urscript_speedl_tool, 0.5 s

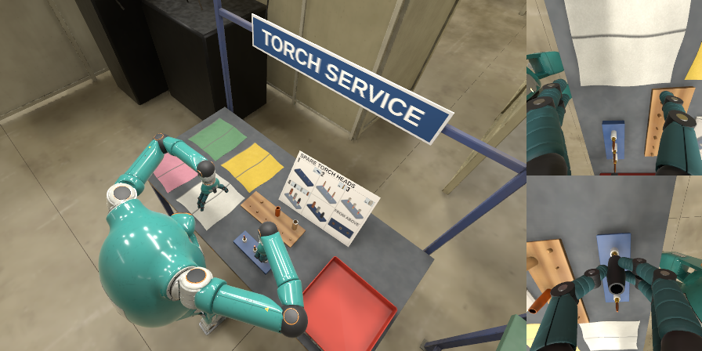R 14 1189 435, -2 100 1, -71 0 -71, 16, tips 0 -17 145, 12 14 145, -12 20 147. L -238 1178 701, -1 100 -2, 77 1 64, 126, tips 0 75 145, 12 -74 147, -12 -74 147. Base. Camera 2166, 0 82 58, 100 0 0

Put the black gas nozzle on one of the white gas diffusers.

speedl(in_tool([0.005, 0.000, 0.036, -0.01, -0.03, 0.00]), a=5) # right
rq_move(253) # right
set_thumb([0.000, 0.000, 0.000]) # right
set_index([0.000, 0.000, 0.000]) # right
set_middle([0.000, 0.000, 0.000]) # right
speedl(in_tool([0.000, 0.000, 0.000, 0.00, 0.00, 0.00]), a=5) # left
rq_move(0) # left
set_thumb([0.000, 0.000, 0.000]) # left
set_index([0.000, 0.000, 0.000]) # left
set_middle([0.000, 0.000, 0.000]) # left
set_base([0.000, 0.000, 0.000])
